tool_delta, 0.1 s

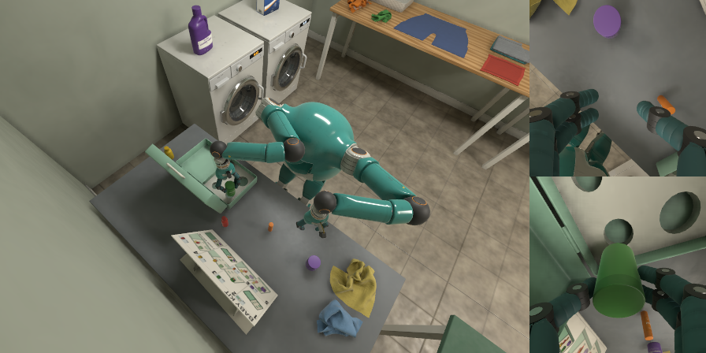R -115 1040 554, 14 97 -22, 82 1 57, 38, tips 0 -28 145, 12 28 146, -12 26 146. L 228 947 333, 0 100 0, -99 0 -15, 41, tips 0 29 145, 12 -28 146, -12 -28 146. Base. Camera 1967, 4 86 51, 100 -5 0

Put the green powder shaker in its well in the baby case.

R506501503500500500485t500516495i500487496m500489497 L500500500500500500501t500500500i500500500m500500500 B500500500
